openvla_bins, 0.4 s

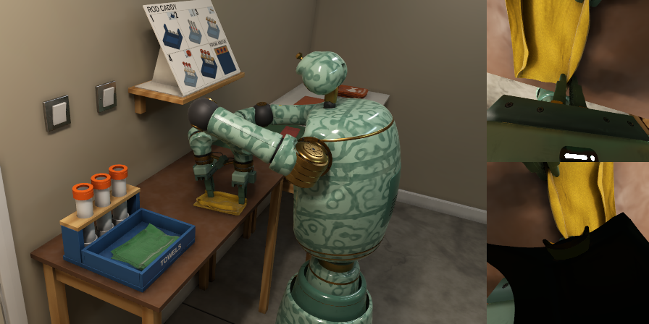R -115 113 1618, 17 93 32, -30 36 -88, 5. L -3 134 1592, -2 92 39, 31 -37 88, 8. Base. Camera 805, 7 -91 -42

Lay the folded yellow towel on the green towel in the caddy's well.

128 122 122 129 128 128 0 127 122 122 128 128 128 11 128 128 128
